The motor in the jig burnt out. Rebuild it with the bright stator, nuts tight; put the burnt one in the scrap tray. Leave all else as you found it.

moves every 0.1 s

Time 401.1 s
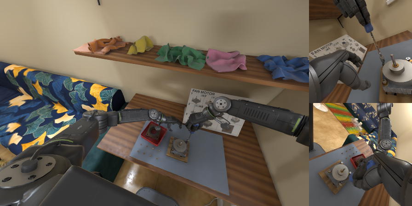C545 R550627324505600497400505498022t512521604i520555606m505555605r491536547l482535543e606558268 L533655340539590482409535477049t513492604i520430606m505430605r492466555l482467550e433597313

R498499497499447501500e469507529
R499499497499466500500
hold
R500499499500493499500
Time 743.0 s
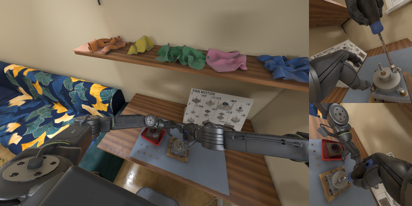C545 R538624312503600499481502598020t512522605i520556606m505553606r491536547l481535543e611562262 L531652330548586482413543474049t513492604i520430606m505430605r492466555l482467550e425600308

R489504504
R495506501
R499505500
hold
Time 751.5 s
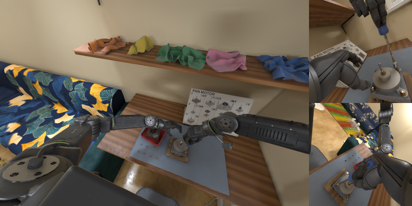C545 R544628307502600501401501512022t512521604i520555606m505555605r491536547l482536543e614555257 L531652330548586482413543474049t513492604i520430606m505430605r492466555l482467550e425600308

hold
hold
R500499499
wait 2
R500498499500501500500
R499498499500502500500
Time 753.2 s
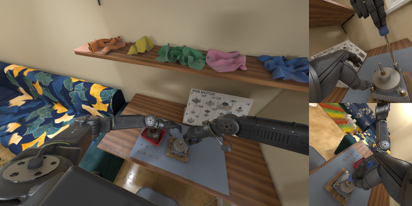C545 R544629306502600501402501522022t512521604i520555606m505555605r491536547l482536543e615554257 L531652330548586482413543474049t513492604i520430606m505430605r492466555l482467550e425600308

R500501499
hold
hold
hold
R500500499500511499500
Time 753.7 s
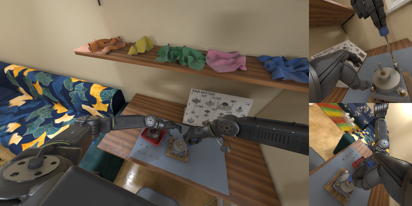C545 R544629307502600501403501524022t512521604i520555606m505555605r491536547l482536543e615553257 L531653330548586482413543474049t513492604i520430606m505430605r492466555l482467550e425600308

R500501500500522499500e501490498
R500501500500530500500e503493495
R500500500501531500500t505522493
R500500499501523500500
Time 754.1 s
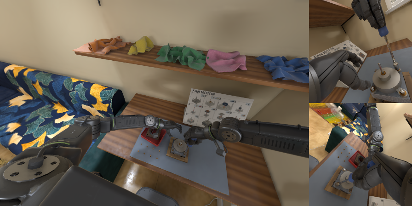C545 R544629307502600500413502549021t510521604i520555606m506555605r491536547l482536543e616551256 L532652330548586482414543474049t513492604i520430606m505430605r492466555l482467550e426600308

R500500500501514500500
hold
hold
hold
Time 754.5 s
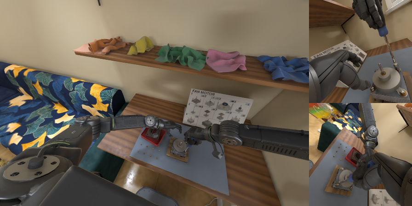C545 R544629307502600500419502559022t511521604i520554606m506555605r491536547l482536543e616551255 L531653330548586482413543474049t513492604i520430606m505430605r492466555l482467550e425600308

hold
R500500499500507500500t507523493i499489496
R500501499500514500500
R500501499500519500500
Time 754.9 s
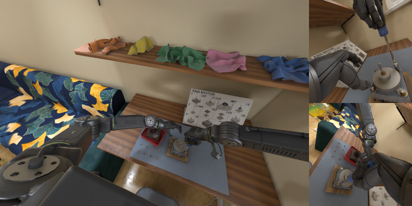C545 R544629307502600500422502563021t511521604i521554605m506555605r491536547l482536543e616553254 L531653330548586482413543474049t513492604i520430606m505430605r492466555l482467550e426600308

R500500499501521500500
R500500499501516500500
hold
R500500500
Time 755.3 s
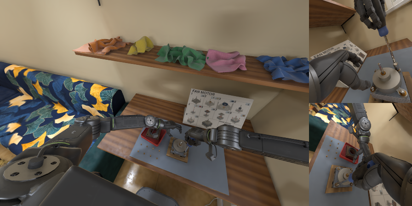C545 R544629307502600500435501576021t510521604i521554605m506555605r491536547l482536543e618557252 L531653330548586482413543474049t513492604i520430606m505430605r492466555l482467550e425600308

Rt509523493m499488495
hold
R500500499
R500500499500503500500
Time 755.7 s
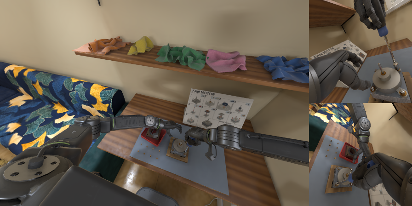C545 R544629307502600500436501576021t511521604i521554605m506555605r491536547l482536543e618558252 L531653330548586482413543474049t513492604i520430606m505430605r492466555l482467550e425600308

R500500499500508500500
R500500499500512500500
R500500499500515500500t510523492
R500500500500513500500
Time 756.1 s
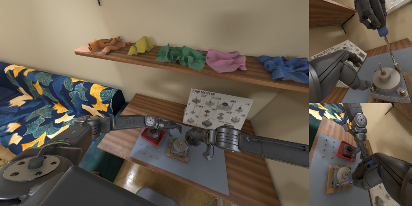C545 R544629307502600500445501584021t511521604i521554605m506555605r491536547l482536543e618560252 L531653330548586482413543474049t513492604i520430606m505430605r492466555l482467550e425600308

R500500499500509500500
hold
hold
hold
hold
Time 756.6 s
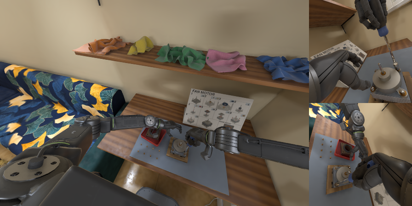C545 R544629307502600500449501586021t511521604i521554605m506555605r491536547l482536543e618561251 L531653330548586482413543474049t513492604i520430606m505430605r492466555l482467550e425600308

R500500499500506500500
R500500499500511500500t511524492i497489496
R500500499500515500500
R500500500501515500500e496508505
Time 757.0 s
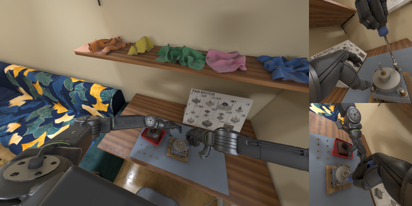C545 R545629307502600499459501591022t511521604i521554605m506555605r491536547l482536543e617563252 L531653330548586482413543474049t513492604i520430606m505430605r492466555l482467550e425600308

R500500499501511500500
R500500500
hold
R500500500500502500500
Rt512524492
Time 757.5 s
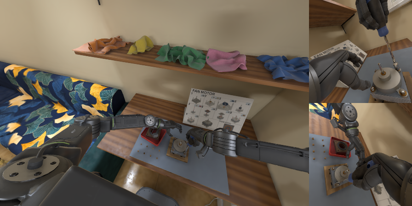C545 R545629307502600500465501594022t511520604i521554605m506555605r491536547l482536543e617563252 L531652330548586482414543474049t513492604i520430606m505430605r492466555l482467550e425600309

hold
R499500499500499500500
R499500499500494500500
R499500499500490500500
R500499499500488500500
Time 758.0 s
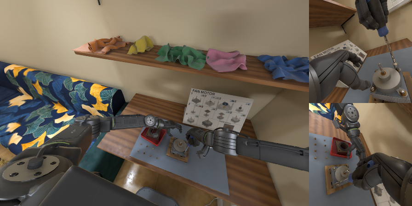C545 R544629307502600500460501592022t512520604i521554605m506555605r491536547l482536543e617562252 L531652330548586482413543474049t513492604i520430606m505430605r492466555l482467550e425600308

R499498499500489500500
R499497499500490500500
R499496499
R499496499500500501500
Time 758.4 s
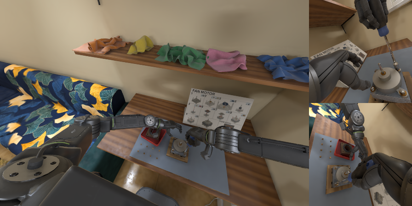C545 R544629307502600500449502586022t515520605i521555605m506554605r491536547l482536543e617560252 L531652330548586482413543474049t513492604i520430606m505430605r492466555l482467550e425600308

R499496499501503501500
R499496499501504500500
hold
Rt506523492i497487496
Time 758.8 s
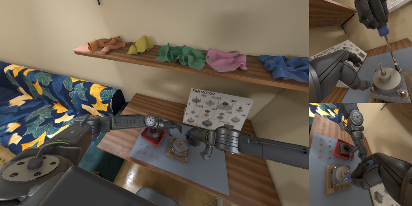C545 R544628307502600500451501587022t516520605i521555605m506554605r491536547l482536543e617561251 L531652330548586482413543474049t513492604i520430606m505430605r492466555l482467550e425599308

R499496499
hold
R499496499500501500500
R499496499500506500500
R499496499500511500500
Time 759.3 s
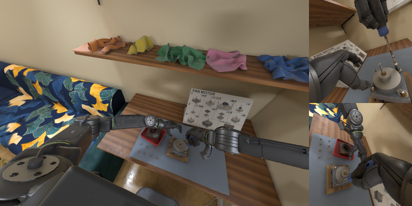C545 R544628307502600500454501589022t515520605i520555605m506554605r491536547l482536543e617561251 L531652330548586482413543474049t513492604i520430606m505430605r492466555l482467550e425599308

R500496499500511500500t505523492m499489495
R500496499500506500500
R499497499500494500500e502491500
R499497498500484500500
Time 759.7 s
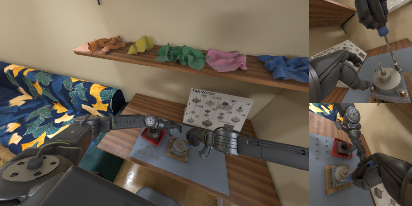C545 R544628307502600499456501590022t513521604i520555605m505555606r491536547l482536543e617562252 L531652330548586482413543474049t513492604i520430606m505430605r492466555l482467550e425599308

R499496499501484500500
R499496499500491500500
R499496499500500500500
R499497498500506500500
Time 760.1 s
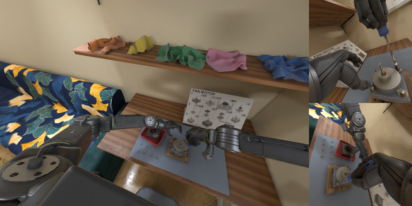C545 R544628307502600500447501585022t515520605i520555606m505554605r491536547l482536543e617559251 L531652330548586482413543474049t513492604i520430606m505430605r492466555l482467550e425599308

R499497498500507500500
Rt504523492m500490495
hold
hold
hold
